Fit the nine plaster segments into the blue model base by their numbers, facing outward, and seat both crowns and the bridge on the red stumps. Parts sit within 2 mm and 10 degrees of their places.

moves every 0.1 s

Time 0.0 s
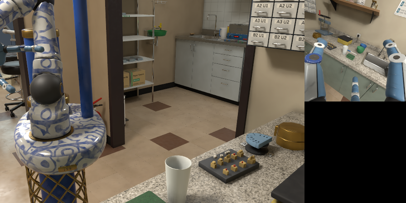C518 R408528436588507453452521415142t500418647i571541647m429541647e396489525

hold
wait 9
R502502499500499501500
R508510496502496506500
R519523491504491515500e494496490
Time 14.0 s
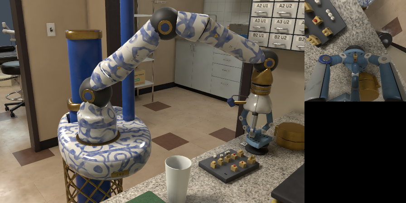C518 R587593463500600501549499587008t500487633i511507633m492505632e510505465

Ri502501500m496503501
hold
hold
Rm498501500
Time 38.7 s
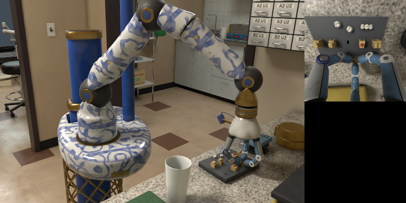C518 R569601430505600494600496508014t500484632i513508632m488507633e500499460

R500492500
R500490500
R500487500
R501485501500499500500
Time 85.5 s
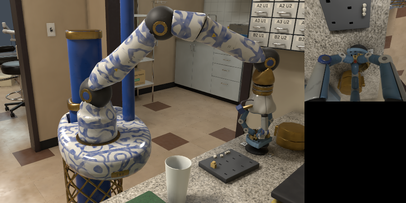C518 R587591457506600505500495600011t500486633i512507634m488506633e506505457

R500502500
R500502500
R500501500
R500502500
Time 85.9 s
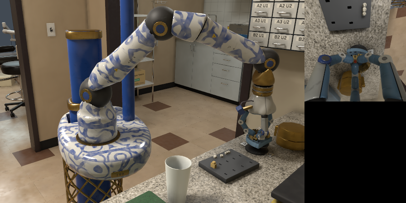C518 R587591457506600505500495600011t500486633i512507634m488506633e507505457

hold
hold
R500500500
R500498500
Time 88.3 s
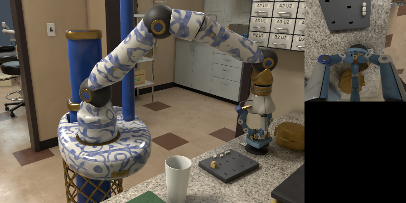C518 R587591457508599506501494600011t500486633i512507634m488506633e505504457

R500500501
hold
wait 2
R500501500
R500502500
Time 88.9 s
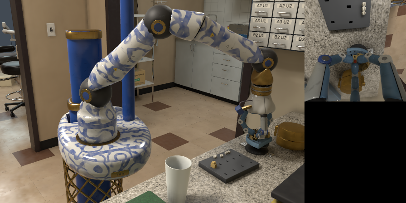C518 R587591457508599506501494600011t500486633i512507634m488506633e505504457

R499502500
R499503500
hold
hold
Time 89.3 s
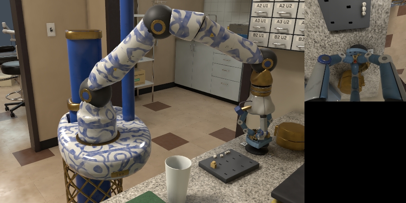C518 R587591457508599506501494600011t500486633i512506634m489506632e505504457

hold
R501501500
R501499500
R500498500
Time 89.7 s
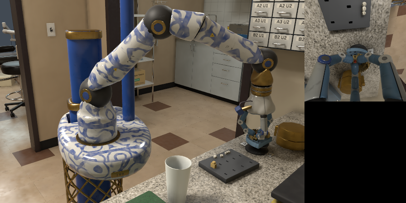C518 R587591457508599506501494600011t500486633i512506634m489506633e505504457

R500498500
hold
R500499499
hold
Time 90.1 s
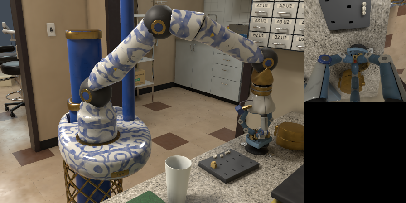C518 R587591457508599506501494600011t500486633i512506634m489506633e505504457

R500500500
R500501500
R500501500
R499501500
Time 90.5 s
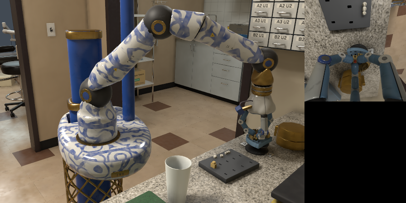C518 R587591457508599506501494600011t500486633i512506634m489506633e505504457

R499502500
R500502500
R500502500
hold
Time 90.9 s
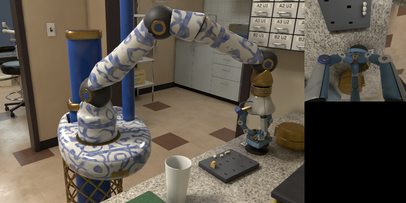C518 R587592457508599506501494600011t500486633i512506634m489506633e505504457

hold
hold
R500501500
Rt500503498i498499498m502498498
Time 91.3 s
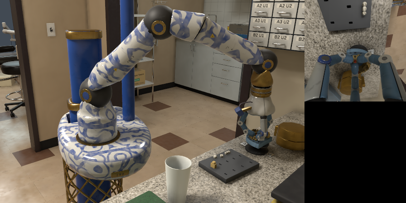C518 R587592457508599506501494600011t500486633i512506634m489506633e505504457

R500501500t500501499i499500499m501499499
Rt500499500i501500500m499500500
Rt500498500i501501500m499501500
Rt500497500i502501500m498502500
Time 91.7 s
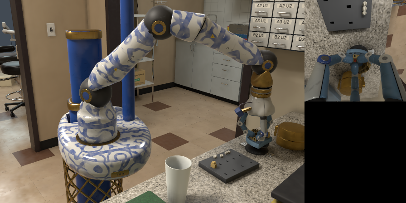C518 R587593457508599506501494600013t500485633i513507633m488506633e506504457

Rt500497500i503502500m497502500
hold
Rt500500499i501501500
hold
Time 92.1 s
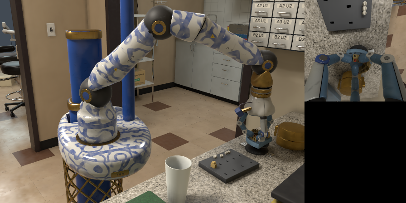C518 R587593457508599506501494600018t500483633i515508633m485508633e506504457

R500497500
R500494500
R500491500i499500499
R499490499500501500500i500500499m500501500
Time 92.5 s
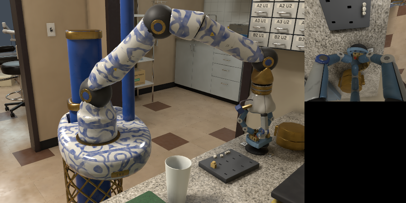C518 R587590457508599506501494600018t500483632i515509633m485508633e505504457

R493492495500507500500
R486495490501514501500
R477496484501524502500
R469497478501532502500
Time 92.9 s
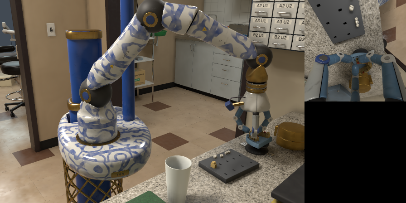C518 R580588451508600505528493596018t500483632i515509632m485509633e500500458

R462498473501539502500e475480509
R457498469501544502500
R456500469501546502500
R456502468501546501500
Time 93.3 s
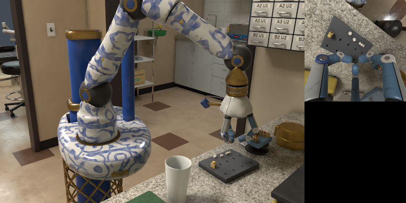C518 R561588438509600501581492558018t500483632i515509632m485509633e488491461

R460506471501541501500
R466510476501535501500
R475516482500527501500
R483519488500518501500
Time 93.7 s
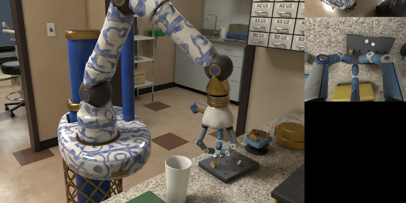C518 R548593428509600498599491513018t500483632i515509632m485509633e482488462

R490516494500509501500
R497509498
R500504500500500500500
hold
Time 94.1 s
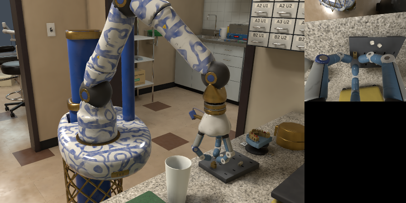C518 R547597427508600498599492508018t500483632i515509632m485509633e483489461

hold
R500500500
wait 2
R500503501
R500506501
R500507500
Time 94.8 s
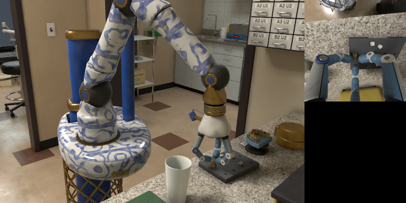C518 R547599428508600498599492508018t500483632i515509632m485509633e484489460

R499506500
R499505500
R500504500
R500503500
